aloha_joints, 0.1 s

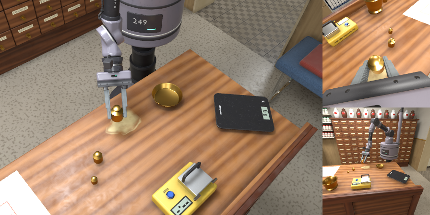R joints 15 57 110 137 38 0, 608 -70 955, 68 13 -72, 20 -98 1, 40. Torso joints 287. Camera 1257 14 1835, -62 6 -79, -1 100 8
[0.254, 0.996, 1.924, 2.387, 0.664, -0.005, 0.37, 0.287]

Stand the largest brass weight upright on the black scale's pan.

[0.176, 0.962, 1.978, 2.373, 0.691, -0.011, 0.27, 0.287]
